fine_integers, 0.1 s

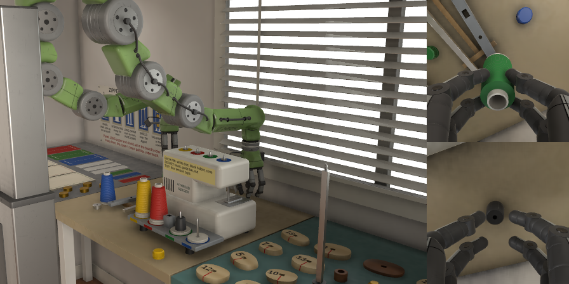R 609 -182 69, 0 0 -100, 27 96 0, 27, tips 19 -22 146, 18 21 146, -18 21 146, -18 -21 146. L 524 143 151, -1 0 -100, 57 82 0, 17, tips 19 16 146, 18 -17 146, -18 -18 146, -18 18 146. Base. Camera -598 -1277 606, 67 71 -22, 73 -69 1
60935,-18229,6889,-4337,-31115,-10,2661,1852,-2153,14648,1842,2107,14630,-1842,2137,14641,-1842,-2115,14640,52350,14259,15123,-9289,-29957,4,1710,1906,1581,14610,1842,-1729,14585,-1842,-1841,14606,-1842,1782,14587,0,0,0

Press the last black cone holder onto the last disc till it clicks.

60740,-18278,6640,-4338,-31117,-5,2709,1852,-2146,14651,1842,2143,14640,-1842,2118,14615,-1842,-2151,14650,52331,14271,15162,-9291,-29959,6,229,1861,39,13979,1842,427,13612,-1842,514,13609,-1842,-417,13664,0,1,4
